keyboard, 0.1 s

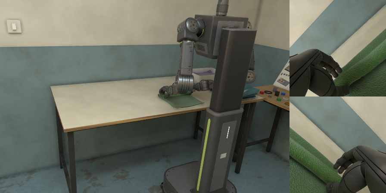R 379 625 1792, -22 87 44, -39 -49 78, 30, tips 13 18 105, 18 60 106, 3 60 106, -12 59 103, -24 63 93. L 187 626 1696, -21 88 43, 39 48 -79, 28, tips 12 -18 104, 18 -60 105, 4 -57 106, -11 -62 104, -24 -60 93. Base. Camera 658, 2 36 93, 100 -6 0

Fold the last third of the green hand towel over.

R> s1 k1 l1 z7 L> r1 k1 z8 thumb -1 -1 1 little 1 -3 -1
